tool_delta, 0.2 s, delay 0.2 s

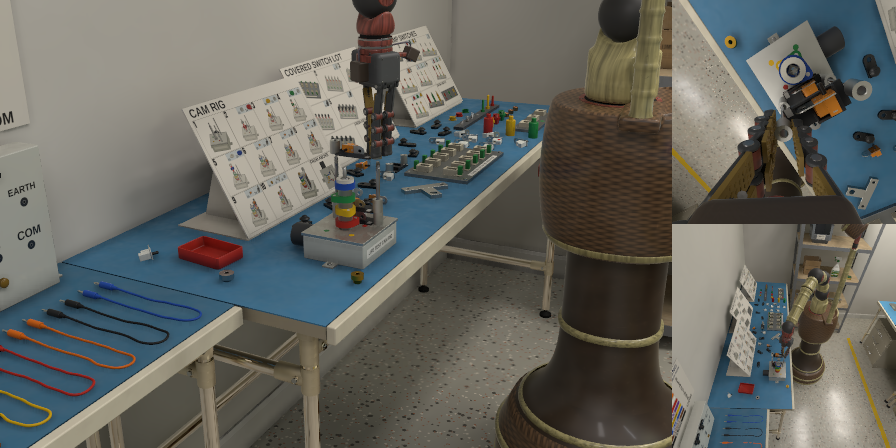R 69 399 1472, 1 100 0, -54 0 84, 17. Base. Camera 615, -1 35 93, 100 2 0

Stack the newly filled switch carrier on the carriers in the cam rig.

R500499508499499501492 B500500500
